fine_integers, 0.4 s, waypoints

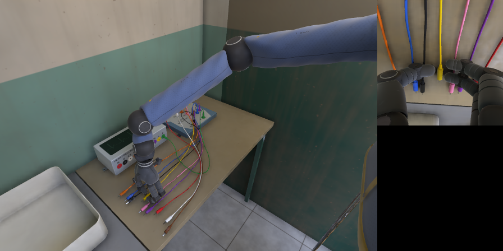R 778 130 4, 0 11 -99, -100 4 1, 19, tips 0 -21 158, 15 20 160, -15 20 160. Base. Camera 309 452 778, 48 -64 -60, -81 -59 -2
77802,12975,431,-21221,22079,1297,1879,0,-2138,15842,1517,2012,15999,-1517,1971,16023,0,0,0

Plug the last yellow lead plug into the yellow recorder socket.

77800,12945,28,-21213,22063,1211,1859,0,-2104,15856,1517,2040,16026,-1517,1985,16021,-36,59,3
